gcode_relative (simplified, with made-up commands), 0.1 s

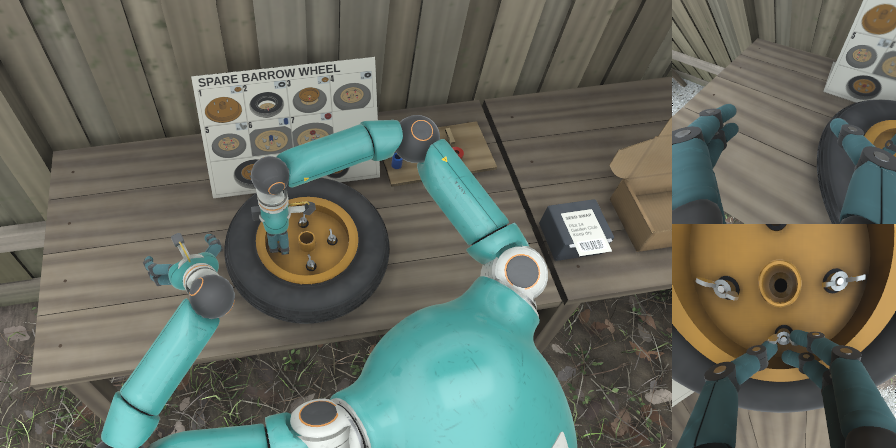R 503 32 90, 0 1 -100, -87 50 1, 9, tips 0 -16 146, 12 15 148, -12 4 144. L 544 229 199, 81 -11 -58, -14 -99 -1, 105, tips 0 62 145, 12 -60 147, -12 -60 147. Base. Camera -115 395 1246, 42 -36 -84, -64 -77 1

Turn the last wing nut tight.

T1 G91 G1 X-0.3 Y0.5 Z0.6 A0.1 B-0.4 C0.8 S6.4
T1 M100 (thumb) 0.0 -3.8 0.1
T1 M100 (index) 0.0 0.9 -0.4
